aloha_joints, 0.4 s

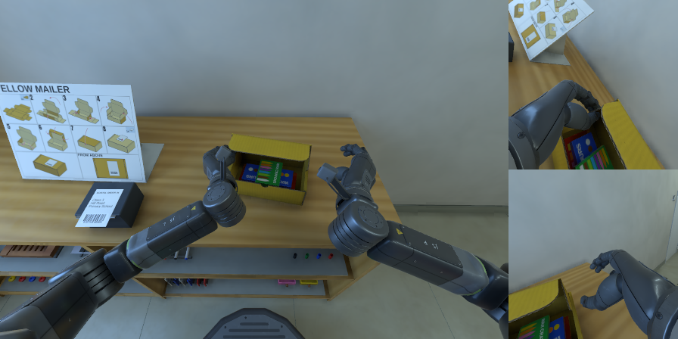R joints 33 46 -56 138 -25 -96 122, 458 -202 178, 79 21 -57, 48 -78 39, 60, tips 15 9 125, 23 84 126, 7 84 126, -10 40 66, -22 39 59. L joints 35 21 -59 112 -28 -85 152, 538 66 133, 84 -44 -31, -43 -90 10, 0, tips 15 -41 124, 23 -52 124, 7 -53 125, -10 -43 56, -22 -42 51. Torso joints 302. Base. Head 0 47. Camera 87 -1 571, 66 0 -75, 0 -100 0
[0.614, 0.364, -1.025, 1.956, -0.494, -1.491, 2.657, 0.00, 0.015, -0.041, 0.124, 0.023, -0.052, 0.124, 0.007, -0.053, 0.125, -0.010, -0.043, 0.056, -0.022, -0.042, 0.051, 0.572, 0.799, -0.983, 2.407, -0.438, -1.679, 2.124, 0.62, 0.015, 0.009, 0.125, 0.023, 0.084, 0.126, 0.007, 0.084, 0.126, -0.010, 0.040, 0.066, -0.022, 0.039, 0.059, 0.302, 0.000, 0.000, 0.000, 0.000, 0.820]

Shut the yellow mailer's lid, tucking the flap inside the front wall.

[0.613, 0.367, -1.025, 1.955, -0.489, -1.483, 2.659, 0.00, 0.020, -0.080, 0.100, 0.019, -0.035, 0.115, 0.004, -0.032, 0.112, -0.010, -0.043, 0.056, -0.022, -0.042, 0.051, 0.689, 0.822, -1.053, 2.432, -0.382, -1.697, 1.839, 0.63, 0.015, 0.010, 0.125, 0.024, 0.085, 0.125, 0.006, 0.085, 0.126, -0.010, 0.040, 0.066, -0.021, 0.039, 0.058, 0.303, 0.000, 0.000, 0.000, 0.000, 0.819]
